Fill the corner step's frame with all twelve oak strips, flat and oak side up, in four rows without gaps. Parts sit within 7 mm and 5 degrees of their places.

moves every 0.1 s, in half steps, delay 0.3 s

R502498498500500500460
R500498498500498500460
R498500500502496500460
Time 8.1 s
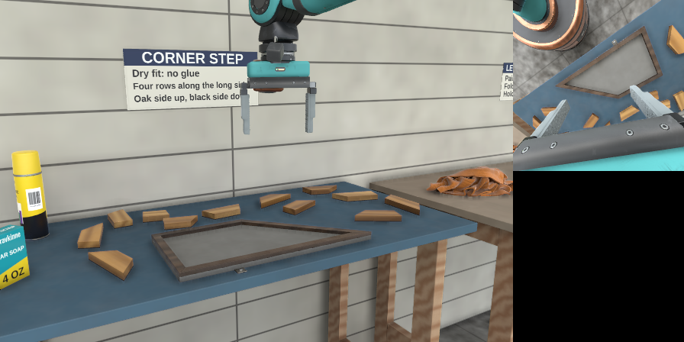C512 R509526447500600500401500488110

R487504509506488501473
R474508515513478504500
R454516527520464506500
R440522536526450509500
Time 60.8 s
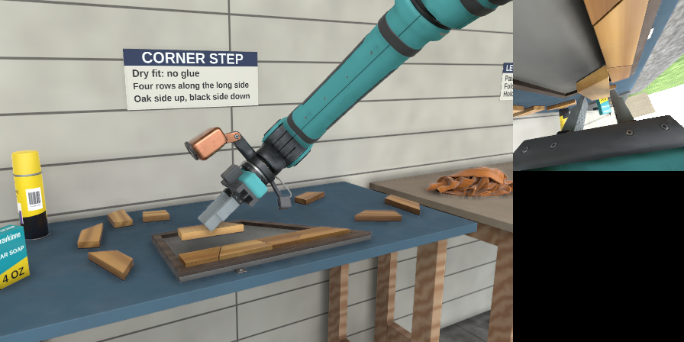C512 R472570439430563466538492408042

hold
R502498500
hold
hold
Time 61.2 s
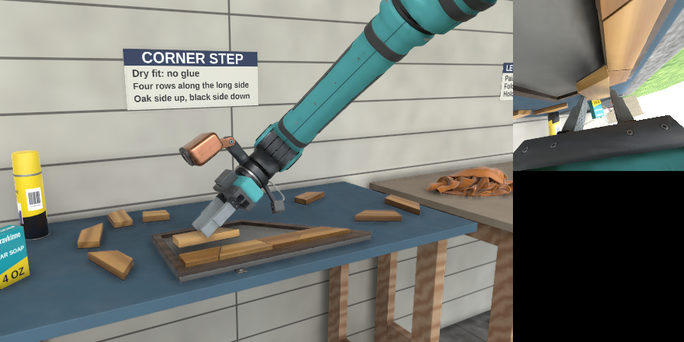C512 R471572438433562460544491411042

hold
R502498500
R502502500
R502504500500500502500
R502506498
R502506498
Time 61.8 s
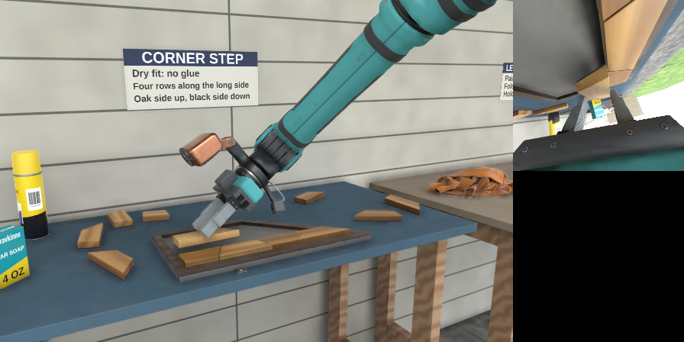C512 R471572438433562460544491411042

R502506498
R502506500
R502506498
R501508496
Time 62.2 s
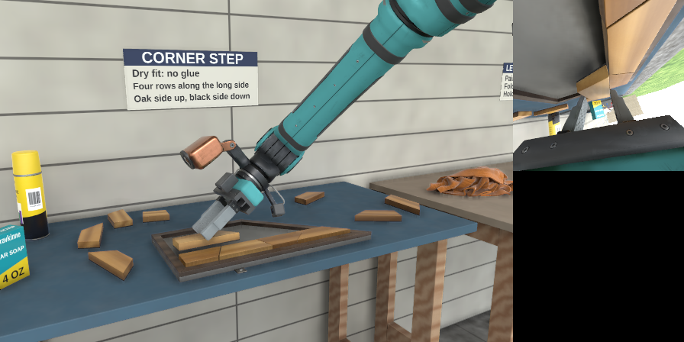C512 R471573438432562460544491411042

R501508494
R501506496
R502504498
R502504498
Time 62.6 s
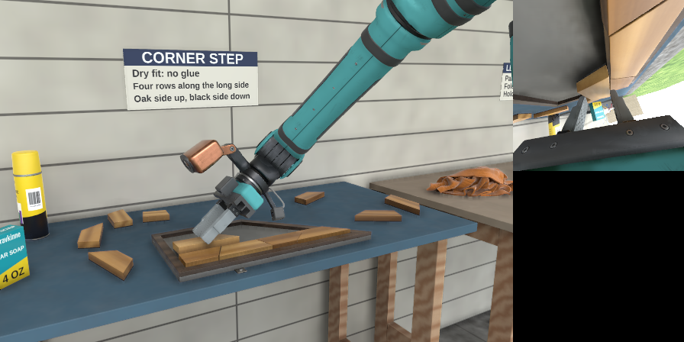C512 R470575437432562460544491411042

hold
hold
R502496498
hold
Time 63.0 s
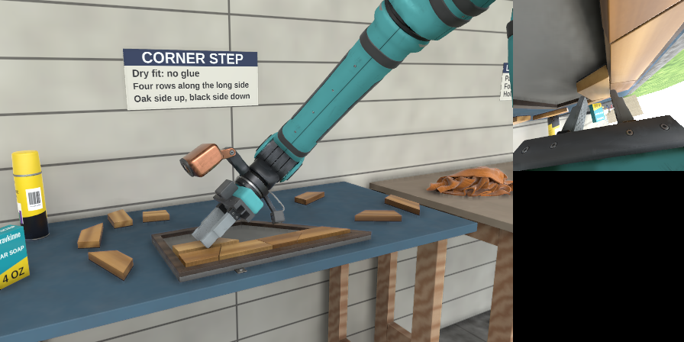C512 R470577437432562460544491411042

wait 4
R502498500500500500516
hold
hold
hold
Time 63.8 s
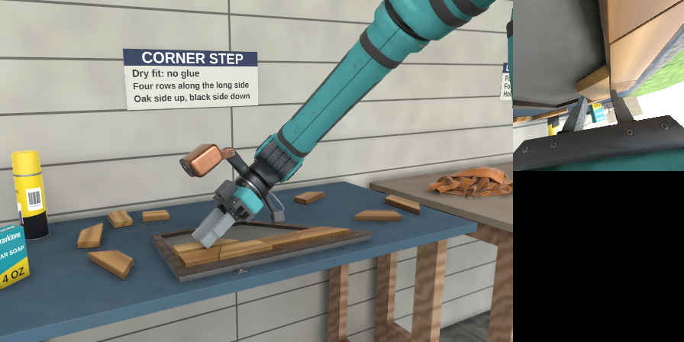C512 R470577437432562460544491411042

R502496498
R505496493
R506498489
R508498486
R506498489
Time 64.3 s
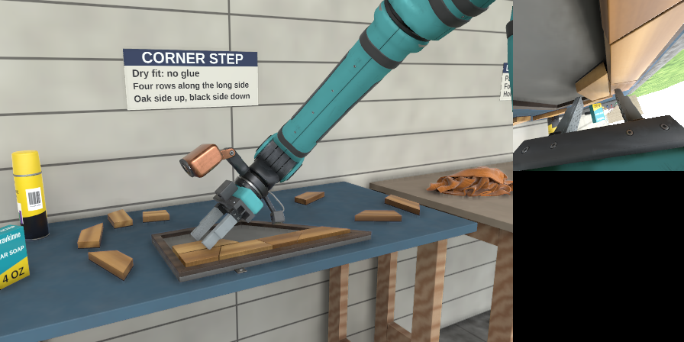C512 R470577437432562460544491411058

R505496493
hold
R502490498
R502484500
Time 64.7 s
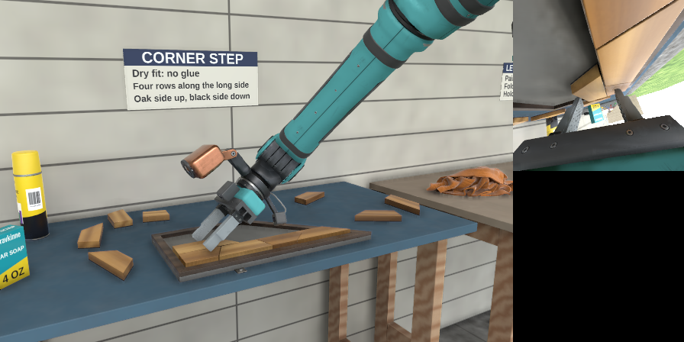C512 R471577435432562460544491411058

R504474499
R507468505500504500500
R511466514500516500500
R518468531502534500500
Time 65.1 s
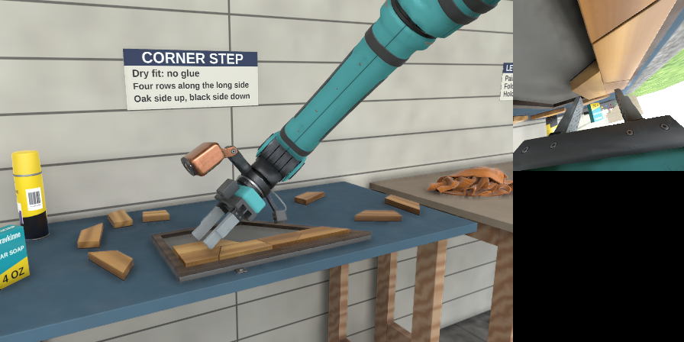C512 R471575435432562460544491411058

R532474549504556497500
R541482567503574495500
R550490582504586489500
R556496591503590485500
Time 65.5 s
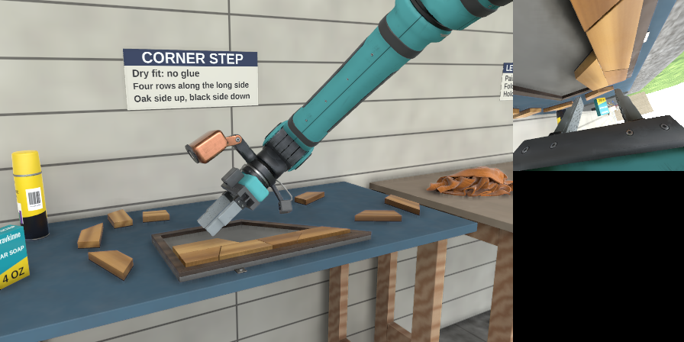C512 R474570439428562470532491406058

R558498593501586484500
R560498592499578482500
R558498591497570482500
R556496589497562484500
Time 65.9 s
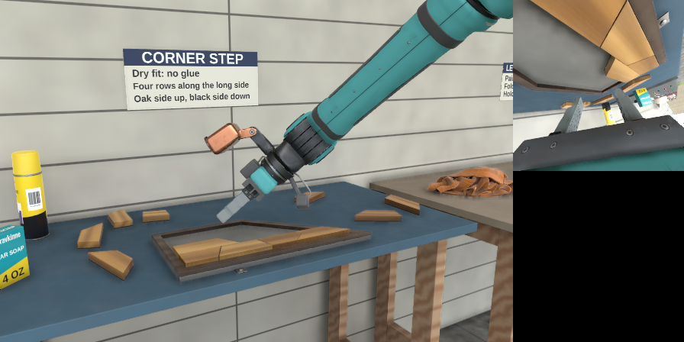C512 R483569454427568510479492403058

R553498588498558488500
R556498589498554490500
R558498593499554492500
R563498594501554494500
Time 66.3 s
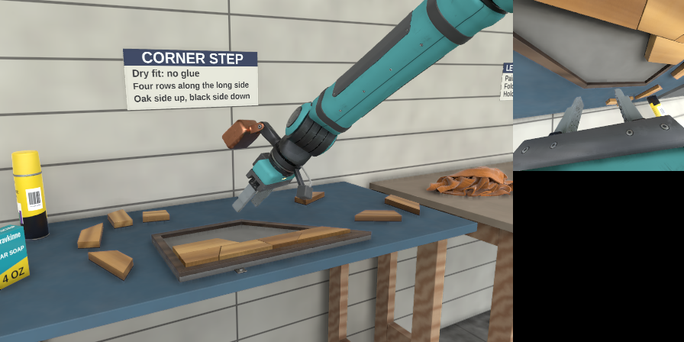C512 R492569469443575533443493418058

R563496596504554497500
R563498594506552499500
R563496594510550500500
R562498590512548500500
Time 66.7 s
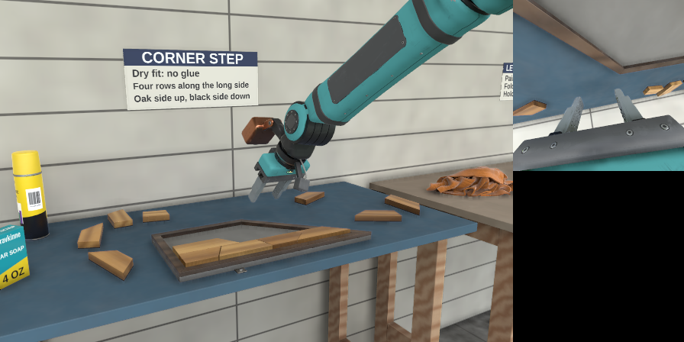C512 R504569488463578550416495446058

R559496586514548499500
R559496584516548499500
R557496587518554497500
R559498586520562496500
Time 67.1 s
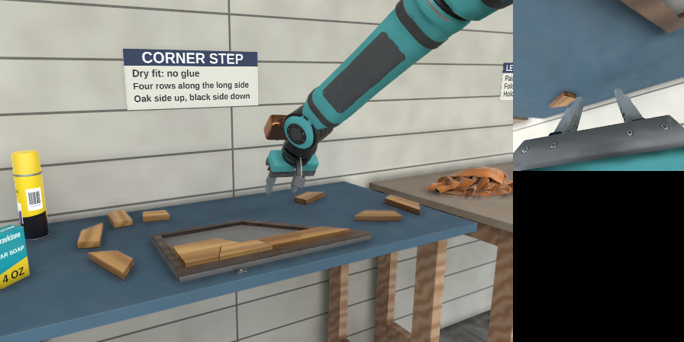C512 R515569505480575563403496474058

R560500588519572494500
R559508584517578493500
R553514577511576492500
R544522561507566495500
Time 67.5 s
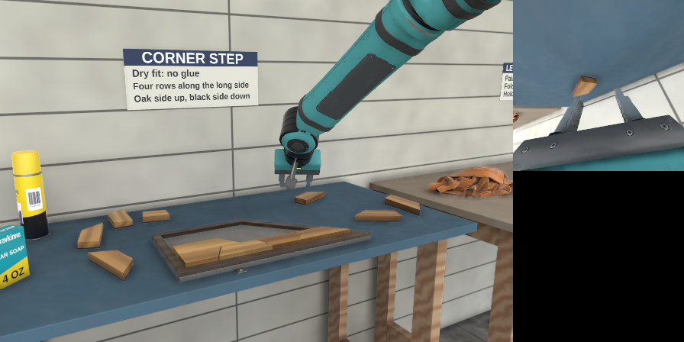C512 R525569521506568573400498510058

R533524543505550495500
R521526525504532497500
R510520510502516498500
R505512503
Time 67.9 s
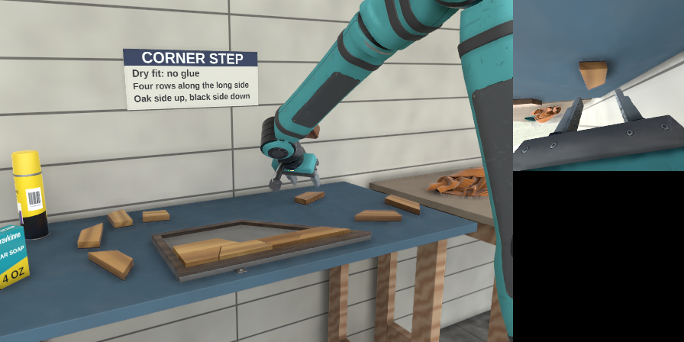C512 R534571533537563568412499548058

R502506500
hold
hold
hold
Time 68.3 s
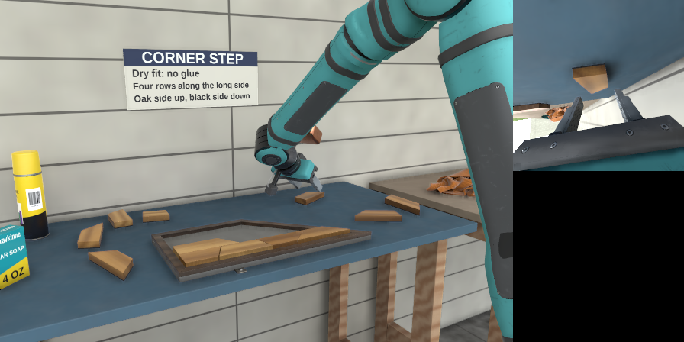C512 R536576536547562563421500561058

R502500498
R502504498
R500510498
R500514498
R502512498
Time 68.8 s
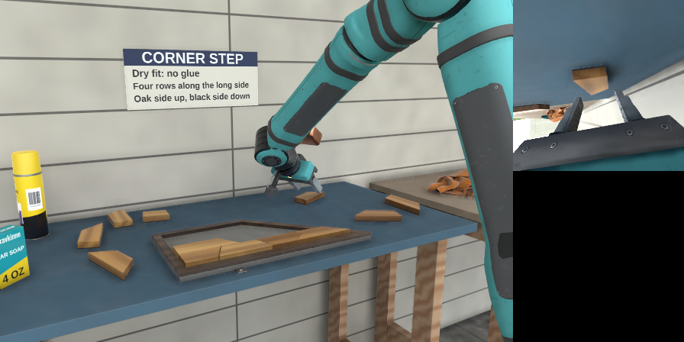C512 R536577537547562563420500561058

R502508500
R502502500
hold
hold
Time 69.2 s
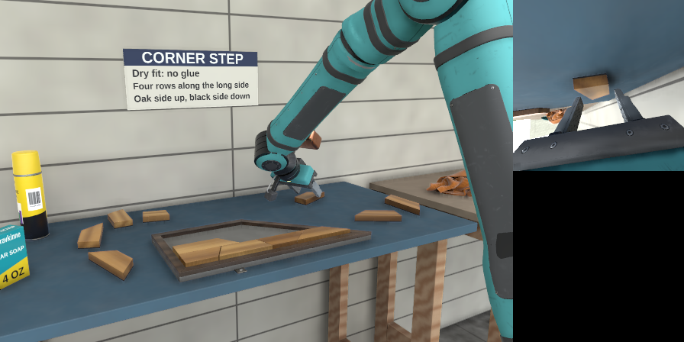C512 R536579536547562563420500561058

hold
R502496498500500500472
hold
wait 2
R502494500
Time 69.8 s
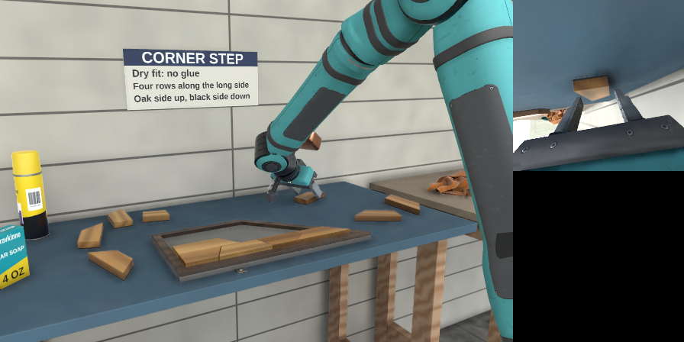C512 R536580537547562563420500561056

R502484500
R502472498
R502458498
R499450494500496500500
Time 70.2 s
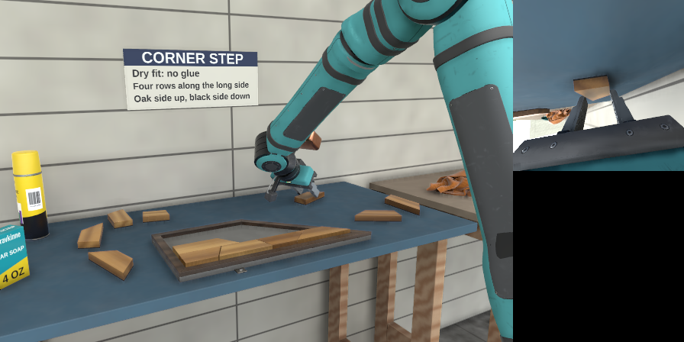C512 R536580537548562563420500561042

R495450487500488500500
R488456472498472502500
R480468457499452504500
R471480442495434505500
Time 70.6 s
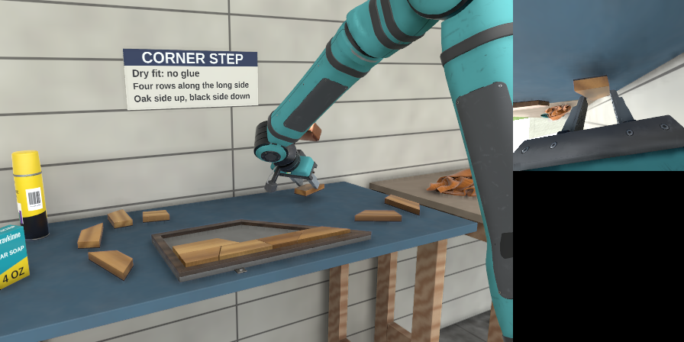C512 R536572536547562563420500559042

R464492429489420506500
R461498424485422507500
R463498426483434507500
R465498431485446505500
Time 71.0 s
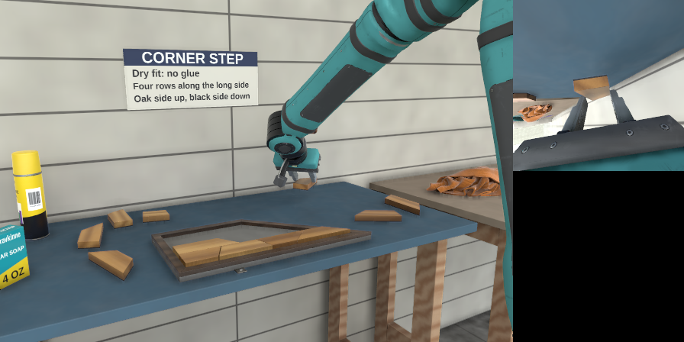C512 R532568530529563572407500537042

R465498431485454505500
R464498427486456503500
R461498424486456503500
R458498420488456502500
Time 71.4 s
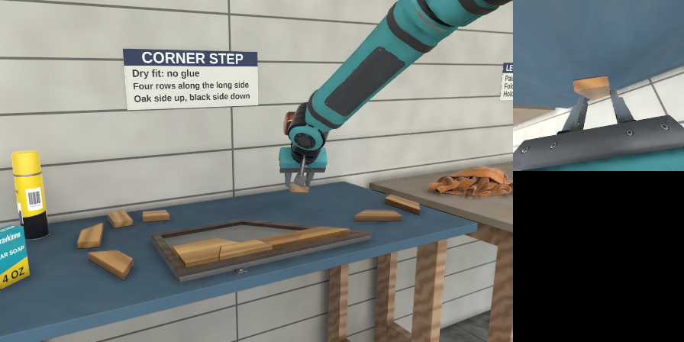C512 R524568515492572569400498490042

R456498419490454502500
R458498416494452501500
R460498418496452503500
R460498420499452506500
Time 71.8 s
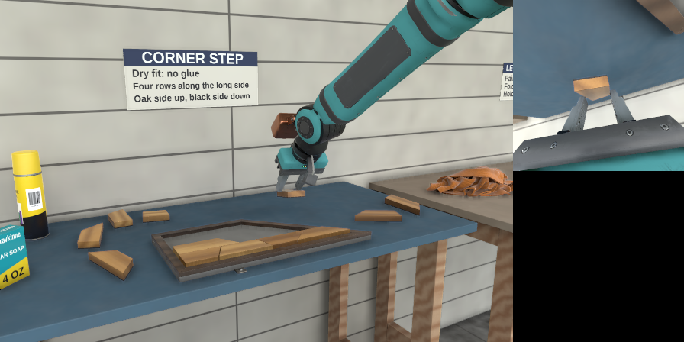C512 R517568501474577559407496464042

R463498422501450508500
R463498426504448511500
R465496425505446513500
R465496425505442515500
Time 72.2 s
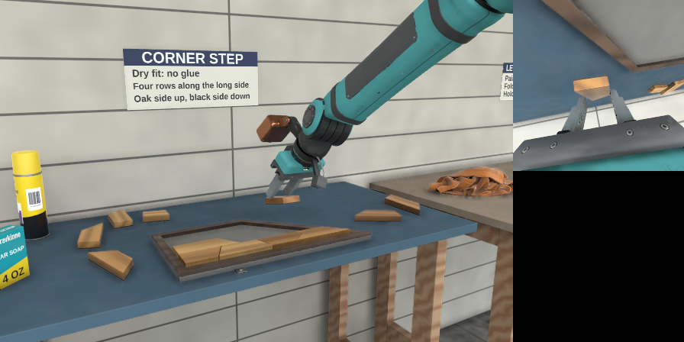C512 R510568486457577547422494438042

R463496424505434517500
R460496420504422520500
R460496418500410520500
R462500416497404517500
